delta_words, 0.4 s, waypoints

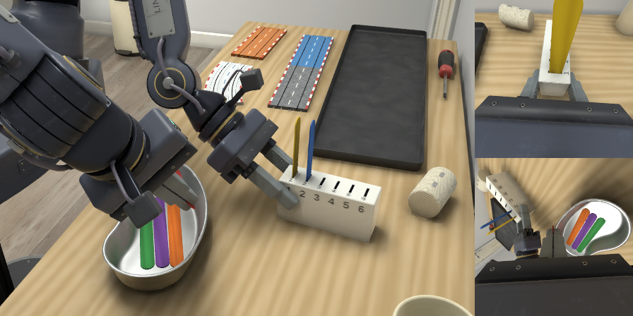R -64 387 516, 41 78 46, -73 59 -34, 0. L 79 453 621, 75 56 -35, -42 0 -91, 44. Camera 494, 0 54 84, 100 0 0

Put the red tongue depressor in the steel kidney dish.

R left 28 down 26 away 3 tipaway 8 cw 14 tipleft 13 L right 0 tipaway 0 close 10
